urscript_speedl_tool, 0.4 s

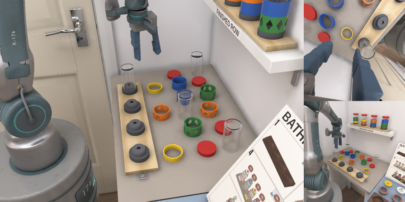R -70 489 934, -4 100 8, -92 -1 -40, 58. Camera 639, -3 59 80, 100 5 0

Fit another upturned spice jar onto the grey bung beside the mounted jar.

speedl(in_tool([0.002, -0.138, 0.008, 0.08, -0.26, 0.64]), a=5)
rq_move(92)
